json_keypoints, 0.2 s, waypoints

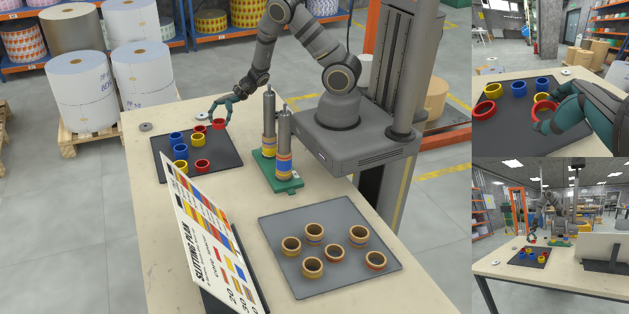R 384 -259 868, 46 47 -75, 72 -70 0, 43, tips 13 9 104, 18 64 105, 4 65 105. Base. Camera 740 984 1646, -25 -77 -59, -93 35 -5
{"arm": {"points": [328.5, -315.2, 958.3, 361.2, -237.1, 867.7, 406.2, -281.0, 867.9], "thumb": [13.1, 9.4, 104.4], "index": [17.5, 64.5, 105.1], "middle": [3.9, 65.2, 105.4]}, "base": [0.0, 0.0, 0.000]}

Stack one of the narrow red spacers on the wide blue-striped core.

{"arm": {"points": [321.2, -298.0, 1013.7, 343.2, -218.3, 923.5, 383.9, -244.0, 923.6], "thumb": [14.1, 31.4, 100.4], "index": [17.7, 51.2, 102.3], "middle": [4.1, 56.0, 103.3]}, "base": [0.2, 0.1, 0.000]}
